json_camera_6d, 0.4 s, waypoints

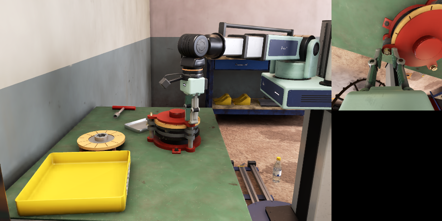R 83 23 927, 0 96 28, -37 -26 89, 24. Base. Camera 401, 0 -96 -28
{"arm": {"position": [0.083, 0.023, 0.927], "rotation": [-0.930, 0.108, -0.352, -0.369, -0.261, 0.892], "gripper": 0.024}, "base": [0.000, 0.000, 0.000]}

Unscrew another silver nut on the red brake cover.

{"arm": {"position": [0.083, 0.023, 0.927], "rotation": [-0.796, -0.169, 0.581, 0.605, -0.227, 0.763], "gripper": 0.024}, "base": [0.000, 0.000, 0.000]}
